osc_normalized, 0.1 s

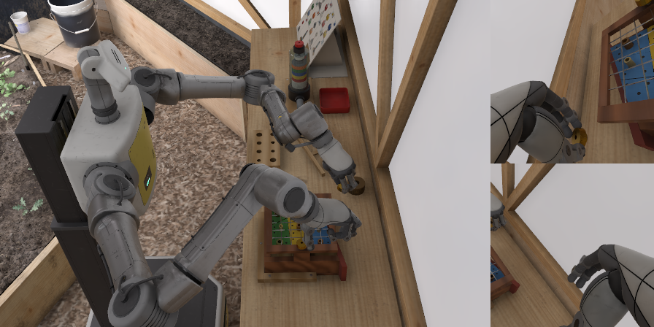R 612 -384 342, 0 0 -100, 94 34 0, 66, tips 12 10 134, 25 92 135, 7 92 135, -11 43 71. L 693 -16 129, 22 14 -97, -60 80 -2, 18, tips 16 -33 134, 26 -69 136, 6 -66 135, -11 -46 61. Base. Camera 517 -1117 1268, -7 73 -69, 100 3 -7

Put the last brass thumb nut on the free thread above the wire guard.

[0.000, 0.000, 0.000, 0.000, 0.000, 0.000, -0.27, 0.000, 0.000, 0.000, 0.000, 0.000, 0.000, 0.000, 0.000, 0.000, 0.000, 0.000, 0.000, -0.095, -0.031, 0.078, 0.012, 0.003, 0.210, 0.94, 0.000, 0.005, -0.006, 0.000, 0.000, 0.000, 0.000, 0.000, 0.000, 0.000, 0.000, 0.000, 0.000, 0.000, 0.000]
